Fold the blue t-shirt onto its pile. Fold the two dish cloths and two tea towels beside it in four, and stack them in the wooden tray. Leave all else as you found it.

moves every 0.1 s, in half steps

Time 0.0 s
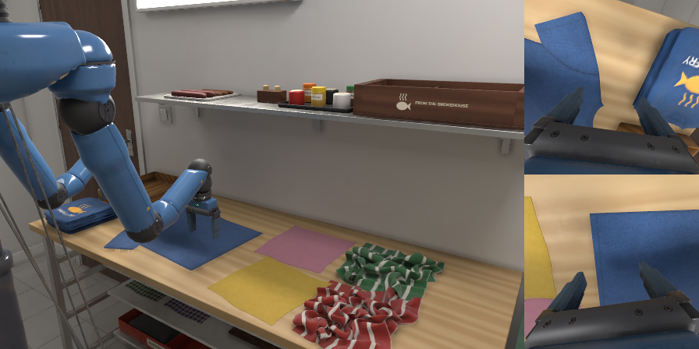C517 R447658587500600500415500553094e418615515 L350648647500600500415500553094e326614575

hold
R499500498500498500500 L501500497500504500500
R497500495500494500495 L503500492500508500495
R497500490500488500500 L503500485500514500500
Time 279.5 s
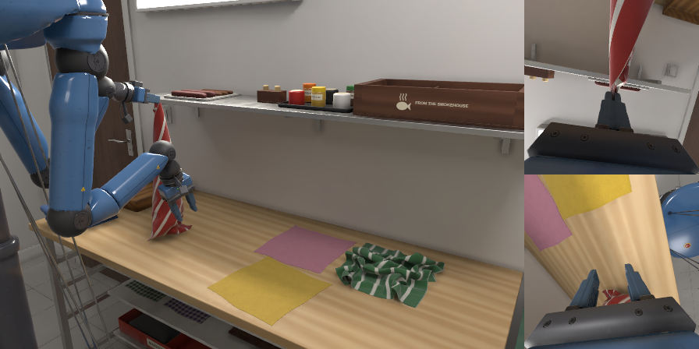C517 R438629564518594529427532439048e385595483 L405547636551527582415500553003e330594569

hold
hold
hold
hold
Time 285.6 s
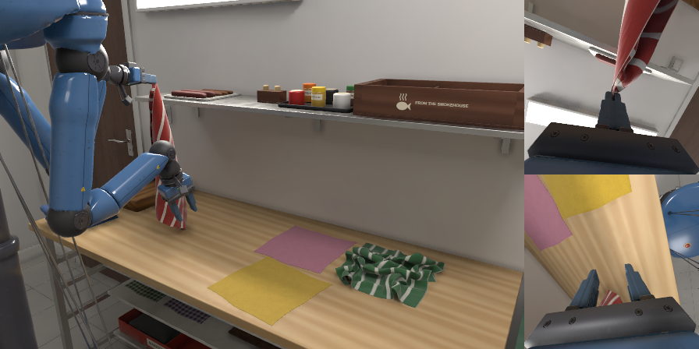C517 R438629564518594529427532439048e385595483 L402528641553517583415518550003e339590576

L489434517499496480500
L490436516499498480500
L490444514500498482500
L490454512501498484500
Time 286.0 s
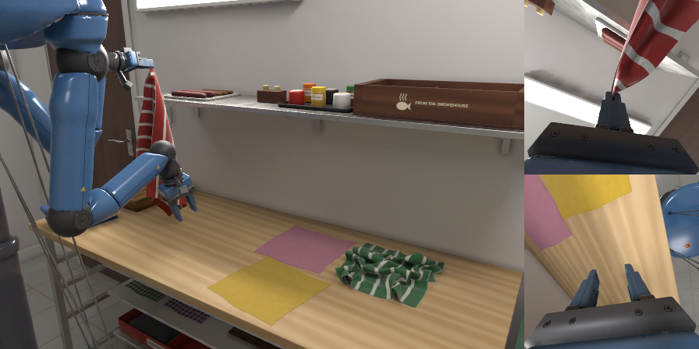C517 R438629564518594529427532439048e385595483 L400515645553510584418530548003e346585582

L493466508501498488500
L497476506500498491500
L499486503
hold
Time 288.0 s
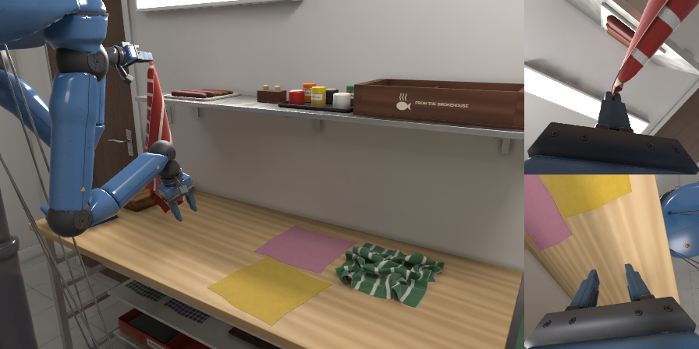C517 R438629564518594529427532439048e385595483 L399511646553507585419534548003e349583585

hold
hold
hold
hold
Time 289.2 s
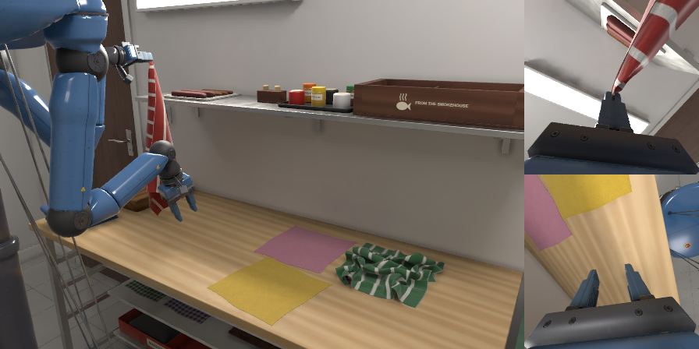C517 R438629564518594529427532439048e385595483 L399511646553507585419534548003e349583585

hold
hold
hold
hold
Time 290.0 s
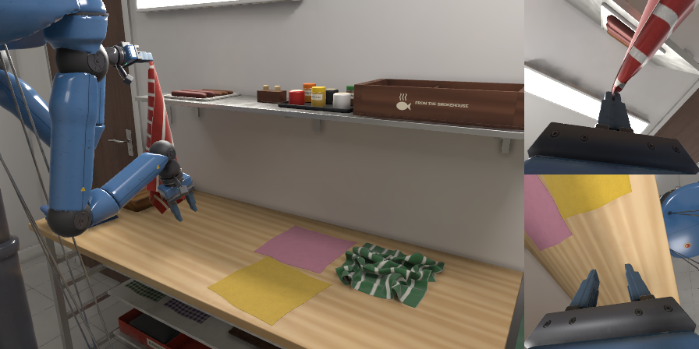C517 R438629564518594529427532439048e385595483 L399511646553507585419534548003e349583585

hold
hold
hold
hold
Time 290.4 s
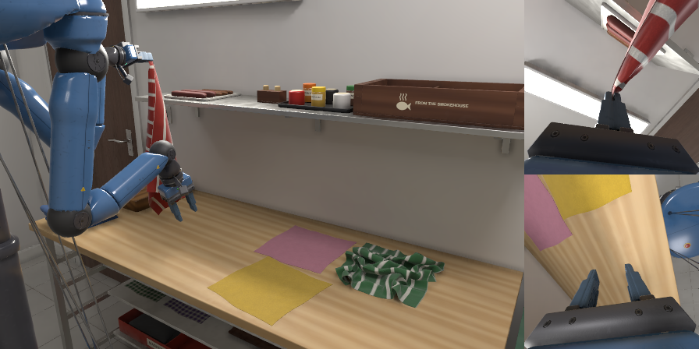C517 R438629564518594529427532439048e385595483 L399511646553507585419534548003e349583585

hold
hold
hold
hold
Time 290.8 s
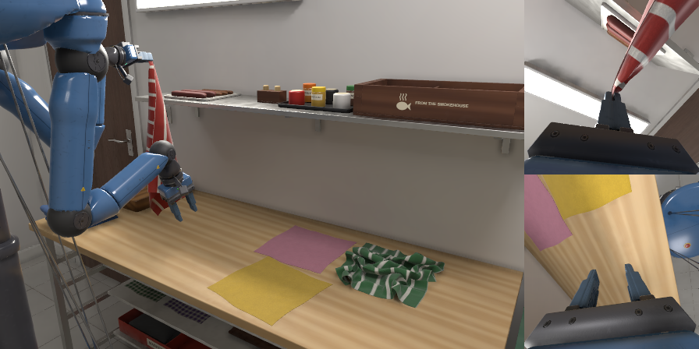C517 R438629564518594529427532439048e385595483 L399511646553507585419534548003e349583585

hold
hold
hold
hold
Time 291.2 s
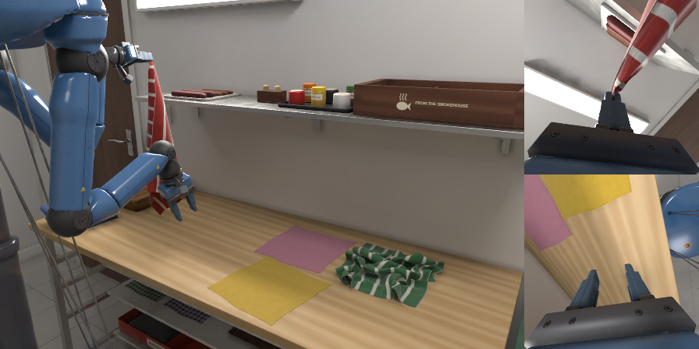C517 R438629564518594529427532439048e385595483 L399511646553507585419534548003e349583585

hold
hold
hold
hold
R498500501
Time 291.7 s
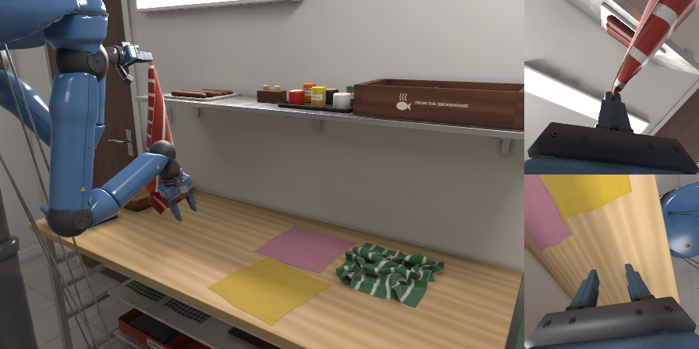C517 R438629565518594529427532439048e385595483 L399511646553507585419534548003e349583585

R494500505503502501500
R490498512508506503500 L502500499500498500500
R484498517513510504500 L505500497500496500500
R478498523518514504500 L506498495500496500500
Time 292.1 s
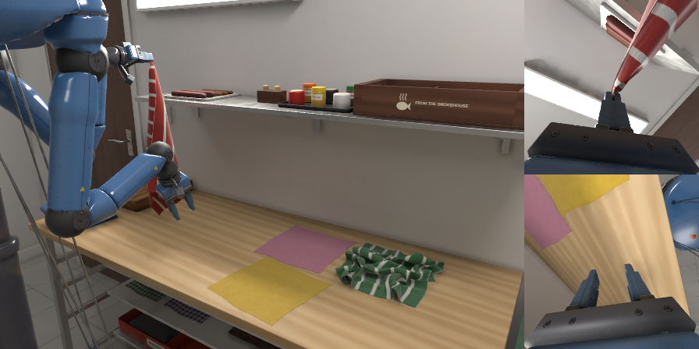C517 R435629568518592535423535446048e385595481 L400511646551507586418534546003e350583584

R473496530523516506500 L508498494500494500500
R468496535526518507500 L508498494500492500500
R468496537528520506500 L508498494500492500500
R468498537528522506500 L510498493500494500500
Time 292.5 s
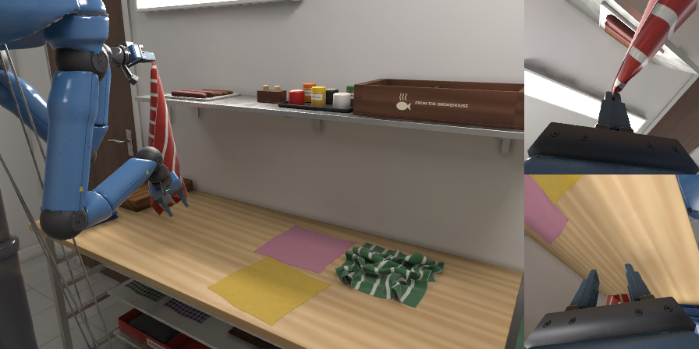C517 R428629576521584549415541466048e386593475 L402511644547508588416534542003e352582582

R469496536529522508500 L510498493499494498500
R469494536529520508500 L509500495499492498500
R468494537528520506500 L509500495500492500500
R467496535528520506500 L510500493500492500500
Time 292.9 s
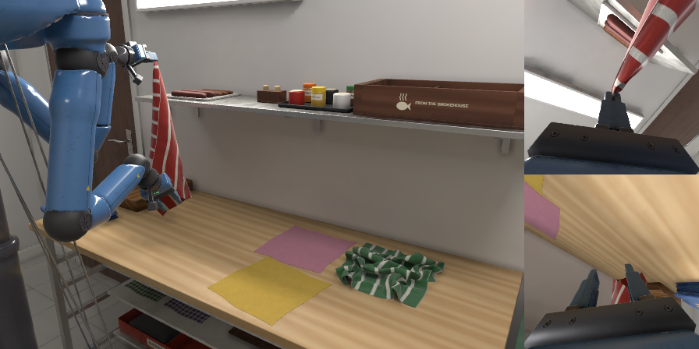C517 R421628584526574563410541489048e390591469 L404511643542508591414534537003e355581580

R469496536529520508500 L510500493500492500500
R471496535529522508500 L508498494502494499500
R469494536529522508500 L509498495502494499500
R468494535529520508500 L509500495500492500500
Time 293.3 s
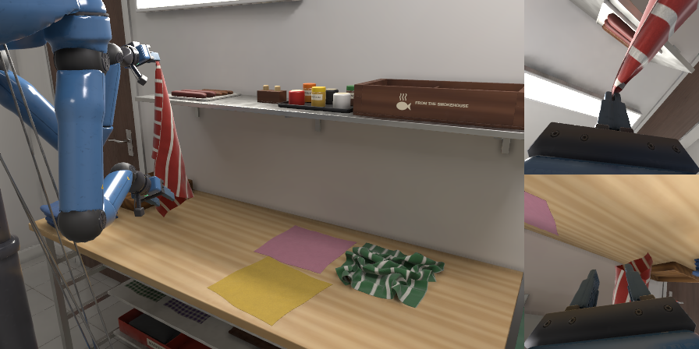C517 R415627592534560573408536513048e399592469 L407511642537507593412534533003e356581578

R468494535527520509500 L508500494500492500500
R470494534527520509500 L510500493500494500500
R470494534529522508500 L510498493500494500500
R470496534529522508503 L509498495500492500500
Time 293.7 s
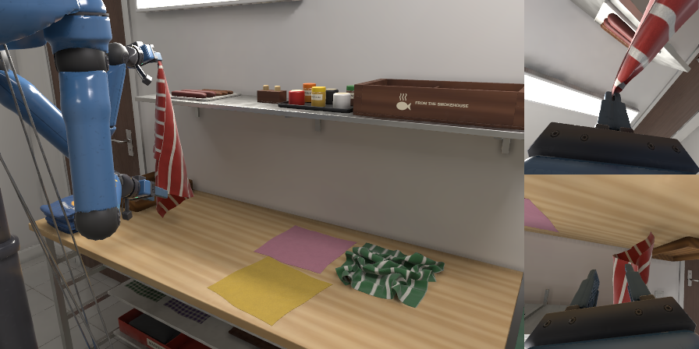C517 R408626600543546578410526534048e405594476 L409510640532507595410534528003e359580576

R470494534528520506500 L509500495500492500500
R470494534528520506500 L508500494500492500500
R469494532529522508500 L508498494500492500500
R471494531527522509500 L508498494500494500500
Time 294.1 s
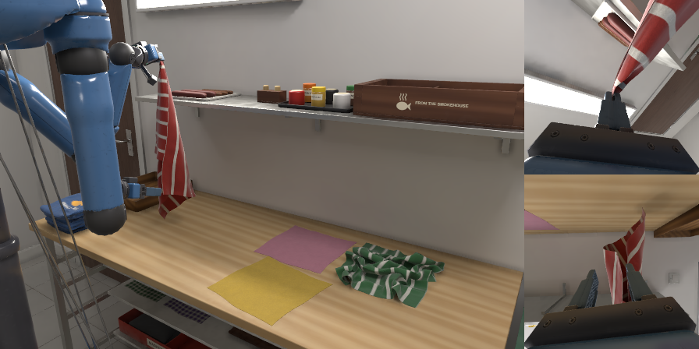C517 R401624607554531578416512553051e404596488 L411510639526507596409534522003e361578574

R475494526524518508500 L508500494500494500500
R479496520519514506500 L506500495
R485496515513510502500 L505500497500496500500
R491498509508506503500
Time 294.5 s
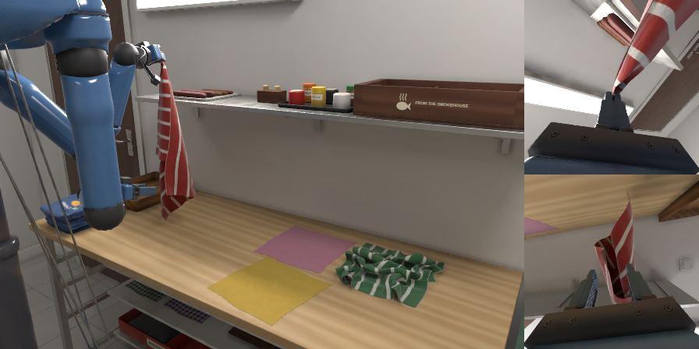C517 R397623611560523576421502562051e400598497 L412511638523507597408534519003e363577573

L501498497500498500500
R500500500
hold
hold
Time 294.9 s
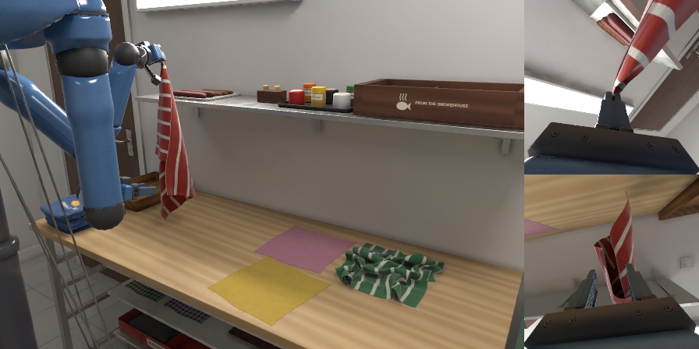C517 R397623612561523576422501562051e400598498 L412510638523507597408534519003e363577573

hold
hold
hold
R501500502
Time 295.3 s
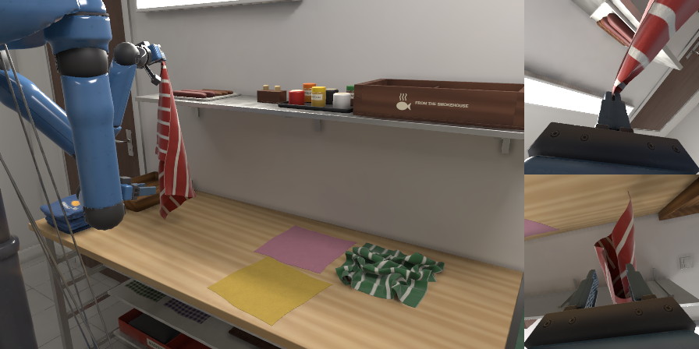C517 R397624612561523576422501562051e400598498 L412511638523507597408534519003e363577573

hold
hold
hold
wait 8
R500500500502500499497
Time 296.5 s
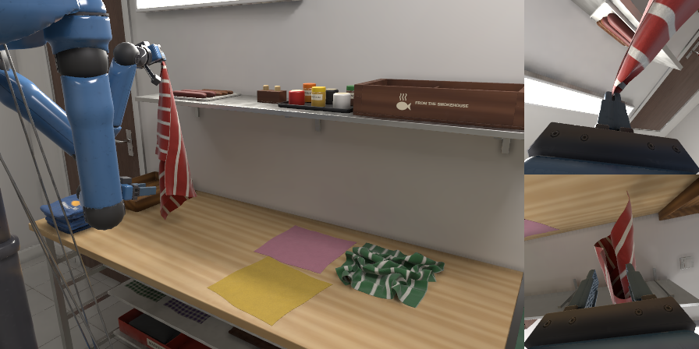C517 R397624612561523576422501562051e400598498 L412511638523507597408534519003e363577573

R505500502
R513502507500500500500
R522504511
R528504515500500500493
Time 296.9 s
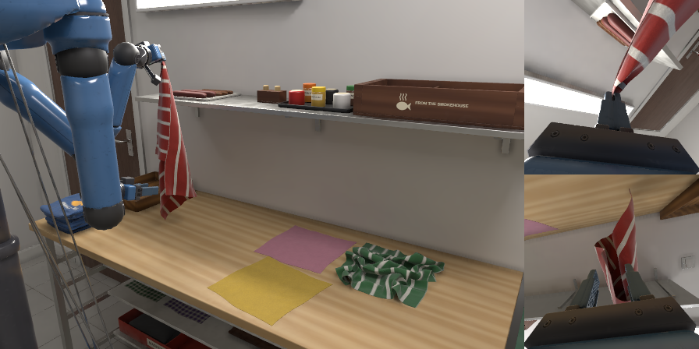C517 R399624613561522576422501562048e400598498 L412510638523507597408534519003e363577573

R534506518
R538506525
R536508531
R533510533500500500496
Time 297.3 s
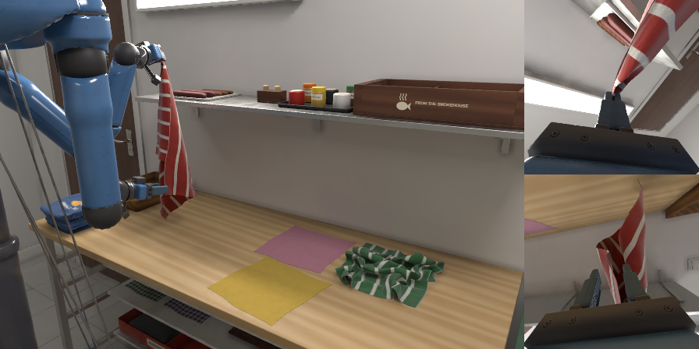C517 R408626619561522576422501562041e398598500 L412510638523507597408534519003e363577573

R526508529
R520506526
R516506519
R510504515
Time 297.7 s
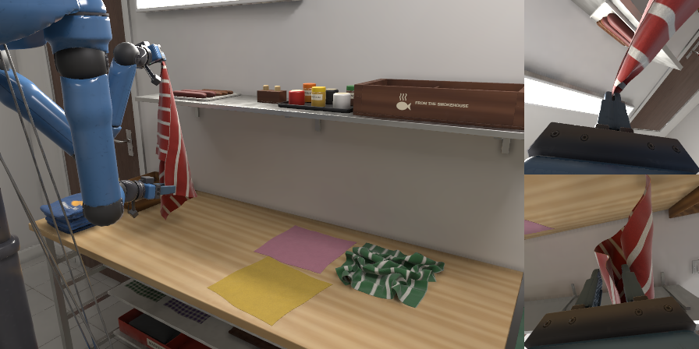C517 R413628625561522576422501562037e397598504 L412511638523507597408534519003e363577573

hold
R501498502
R499500498500500500463
R499500498
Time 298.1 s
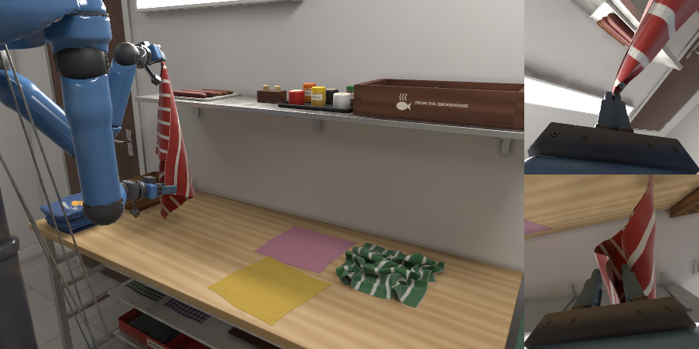C517 R413628626561522576422501562037e397598505 L412511638523507597408534519003e363577573

hold
hold
hold
hold
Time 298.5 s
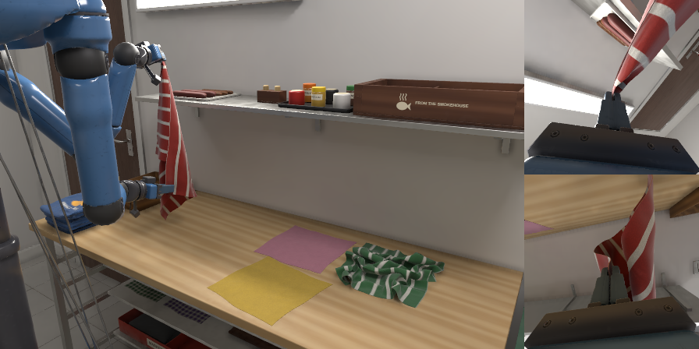C517 R414628626561522576422501562006e397598505 L412511638523507597408534519003e363577573

hold
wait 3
R502498499
R511496494496498497500 L496500502
R521492489493494495500 L493500504499502503500
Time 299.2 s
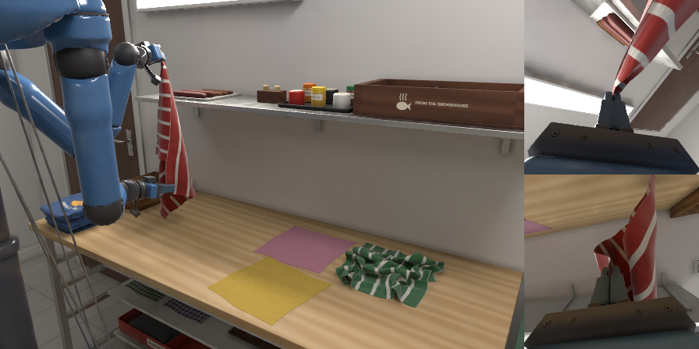C517 R414628625560522576421502562006e397598504 L412511638523507597408534519003e363577573

R533488485489492492500 L489498506497504504500
R543482480486490491500 L487498509497504504500
R554476474483488489500 L481500512497506506500
R561474470479484486500 L479500516497508508500
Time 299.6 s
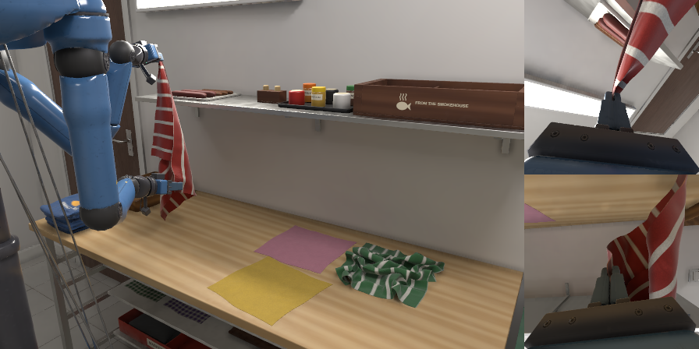C517 R424624621556527578417514554006e398598496 L409511640526510596407531522003e362577575

R563470469478484484500 L477500516497506508500
R559468471477484482500 L475500517496506509500
R557466475477484482500 L475500517496508509500
R558464477478484484500 L475500517496508509500
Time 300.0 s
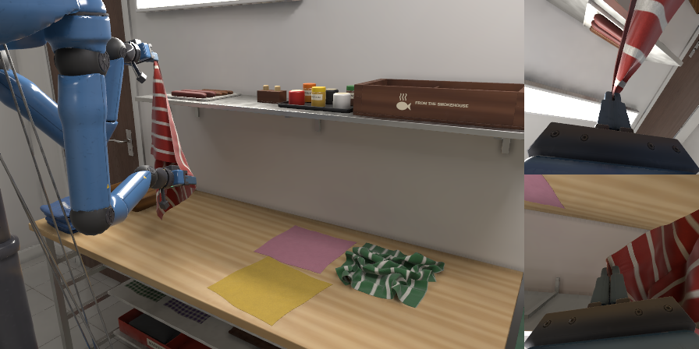C517 R438617615549534580414532540006e395597489 L404511644531515594407525527003e360577580

R554464479478482484500 L474502520497506508500
R551464480477482482500 L473504521497506508500
R550460483476484483500 L471508522496506509500
R550454483476484485500 L471514522496508509500
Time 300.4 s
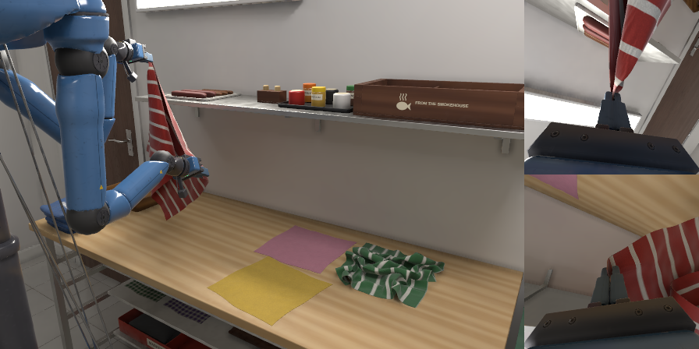C517 R450609610543543579414547522006e393597491 L398512649535519592407520531003e358577585

R549448486478482484500 L470522525497508506500
R547446487477482482500 L466530526497508508500
R545446488476482483500 L466534526496508509500
R542450489476482483500 L468538526496506509500
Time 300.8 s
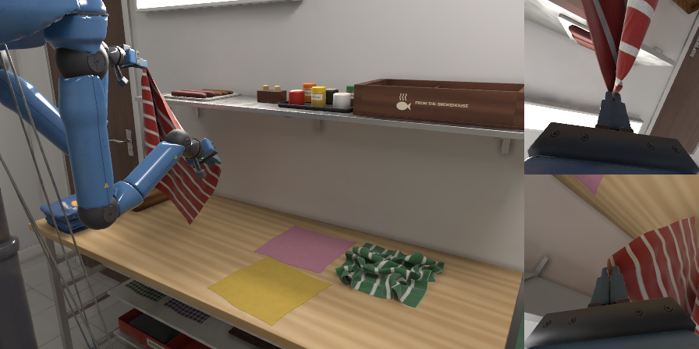C517 R459598607539550578418558503006e397598501 L392517654539523589408516536003e350581590

R538454491476484483500 L471542522496506509500
R535460493476484485500 L474544520497508508500
R527468495479484486500 L476544519497508508500
R519476497479484486500 L480546517497506508500
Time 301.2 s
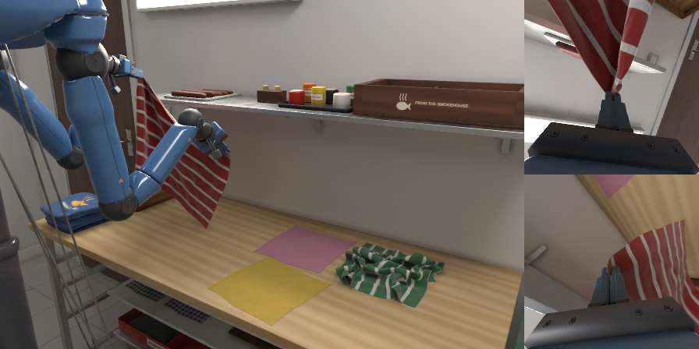C517 R467589605535559573427566482006e405597511 L386527659542528586409511541003e340586590

R516478496481486485500 L481550515497506506500
R514480497482486487500 L482556514497506506500
R515480499483486489500 L482562514497506506500
R515482499480486488500 L484566513497506508500
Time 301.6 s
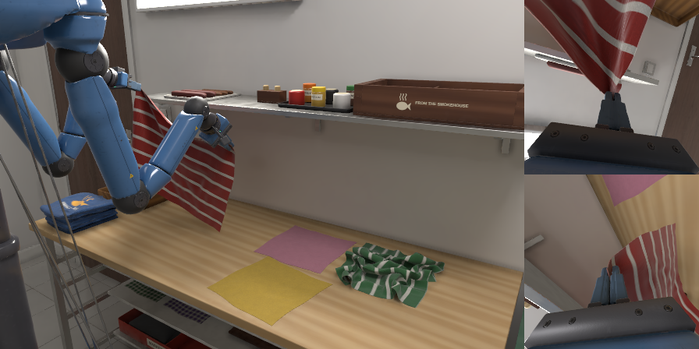C517 R471583605533567567438569462006e412595519 L381541663545533583411507545003e329591585

R512484498480486488500 L487570514497506508500
R511488499482488487500 L489576513497506506500
R510490497482488487500 L488582511497506506500
R508490498483486489500 L489582508498506505500
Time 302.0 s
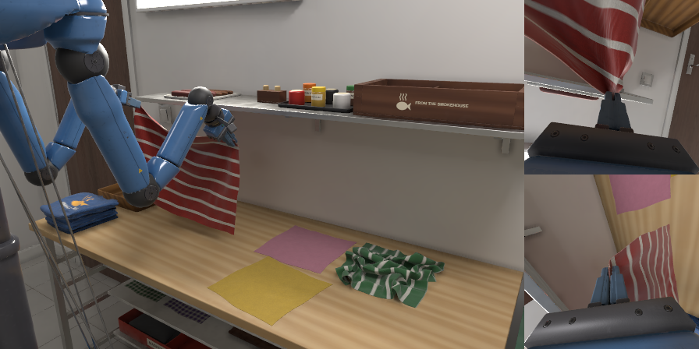C517 R474581605534572561448568448006e417593525 L379555666546537580413504549003e319595577

R504494500484488490500 L492574506498506505500
R502496499486490491500 L494562505498506505500
R502498499492492493500 L497546504
R503498501495496496500 L498532501499502503500
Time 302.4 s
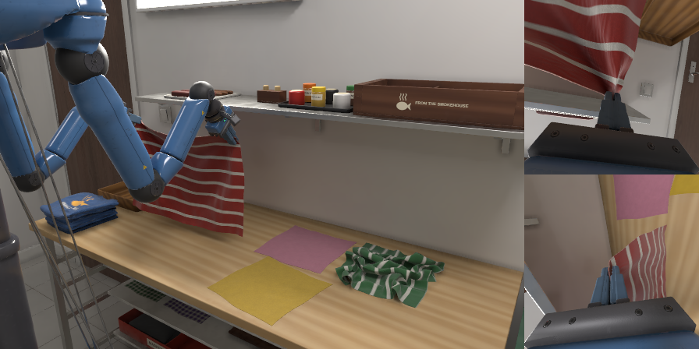C517 R475580604534576555459565436006e419591528 L377572667548540578415501553003e313597569

R502500499496498497500 L497518499
hold
hold
L502498499
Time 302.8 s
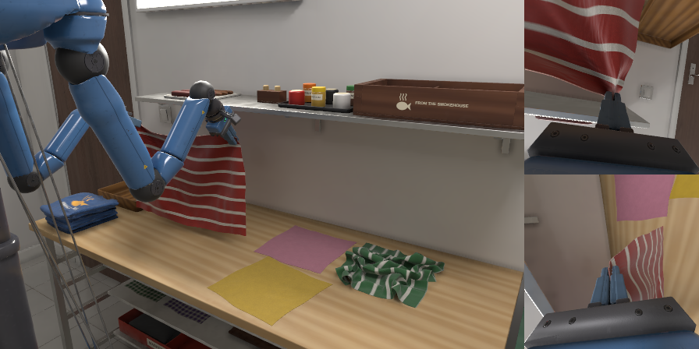C517 R475580604534577554460564434006e419591529 L377574667548541577415500553003e312597568

hold
hold
hold
hold
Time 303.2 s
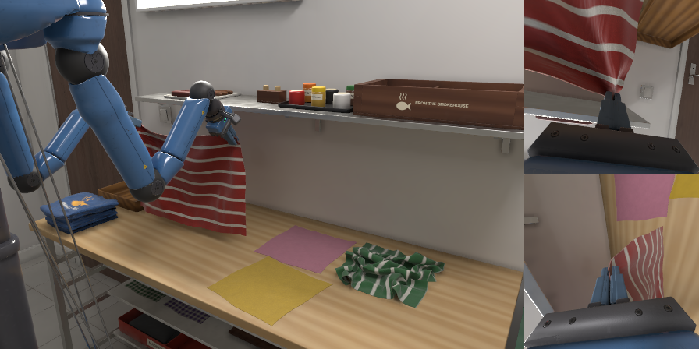C517 R475580604534577554460564434006e419591529 L377574667548541577415500553003e312597568

hold
hold
hold
hold
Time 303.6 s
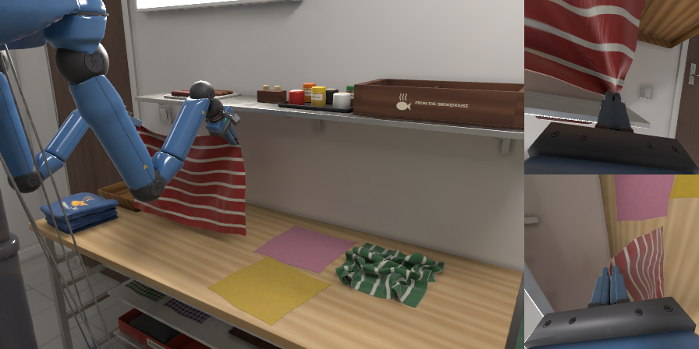C517 R475580604534577554460564434006e419591529 L377574667548541577415500553003e312597568

hold
hold
hold
hold
